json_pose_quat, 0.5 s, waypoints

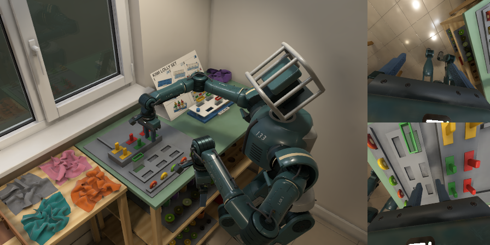R 554 -239 137, -1 0 -100, 70 -72 -1, 34. L 362 206 249, 0 0 -100, 0 -100 0, 110. Base. Camera 485 976 1136, -6 -80 -60, -100 7 0
{"right": {"position": [0.554, -0.239, 0.137], "rotation": [0.002, -0.927, -0.375, 0.003], "gripper": 0.034}, "left": {"position": [0.362, 0.206, 0.249], "rotation": [0.000, -1.000, -0.001, 0.000], "gripper": 0.110}, "base": [0.000, 0.000, 0.000]}

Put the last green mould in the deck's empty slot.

{"right": {"position": [0.614, -0.157, 0.130], "rotation": [0.000, -0.925, -0.379, -0.001]}}
